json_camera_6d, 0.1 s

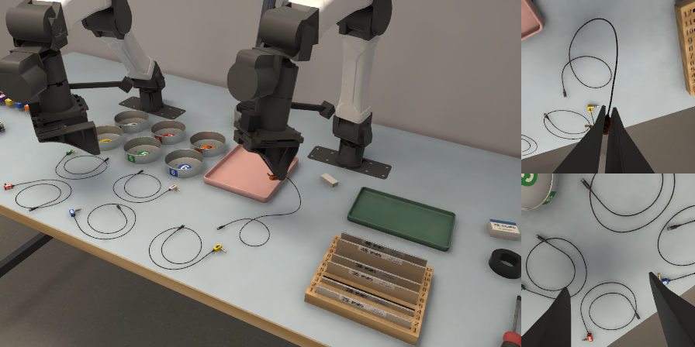R -346 -67 905, -2 81 59, 49 52 -70, 75. L 37 -1 793, -17 90 39, 49 42 -76, 7. Camera 1378, 4 -83 -56
{"right": {"position": [-0.346, -0.067, 0.905], "rotation": [0.871, -0.276, 0.407, 0.491, 0.521, -0.698], "gripper": 0.075}, "left": {"position": [0.037, -0.001, 0.793], "rotation": [0.855, -0.060, 0.515, 0.489, 0.422, -0.764], "gripper": 0.007}}

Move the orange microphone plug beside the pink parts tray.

{"right": {"position": [-0.346, -0.067, 0.905], "rotation": [0.871, -0.275, 0.408, 0.492, 0.521, -0.697], "gripper": 0.075}, "left": {"position": [-0.010, 0.002, 0.788], "rotation": [0.956, 0.078, 0.283, 0.222, 0.438, -0.871], "gripper": 0.000}}
